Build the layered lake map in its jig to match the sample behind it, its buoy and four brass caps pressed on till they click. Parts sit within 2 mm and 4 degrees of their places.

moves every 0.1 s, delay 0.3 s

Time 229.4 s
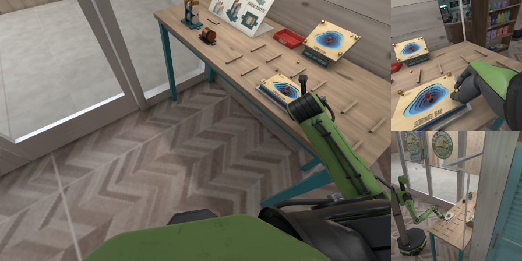C558 R601620358500573569600504496003t516534625i516561625m506544567r490542560e603605261 E492558

Rm500499503
Rm500500502
R500497498500501500500r500500501
R501494497500502500500t499503500i500497500m500501503
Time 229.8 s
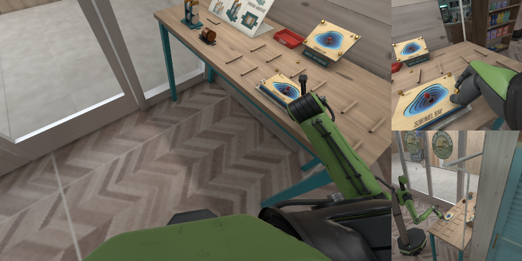C558 R601620358500573569600504496010t516528625i515565625m507542570r490541564e603605261 E492558

R501492496500503500500t500507498i501493498m500501502
R501493497500503500500t500503500i500497500
R500496498t501508498i501493498m500501499r500500499
R500498499t500498501i500501501m499501500r500499500
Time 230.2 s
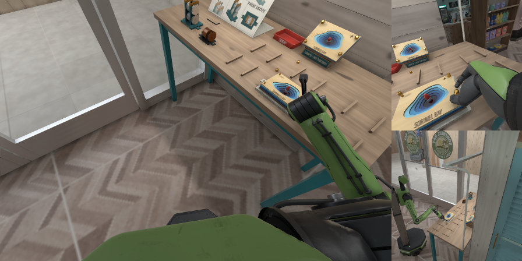C558 R601619358502573569600503494010t515528625i515565625m507542573r490541566e603604261 E492558

hold
Rt500500501i500500501m500500501r500500501
Rt500504500i500496500
Rt500506500
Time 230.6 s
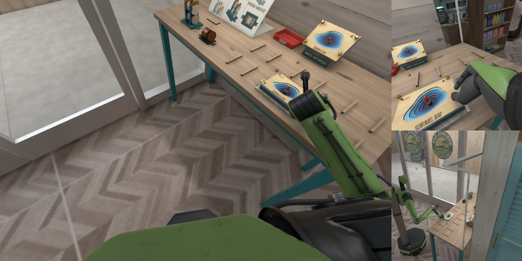C558 R601617357504573569600503491003t516534624i516560625m506544573r490540565e603604262 E492558

Rt499505500i500496500
Rt499504500i500496500
Rt500505500i501496500
Rt500505500i500495500
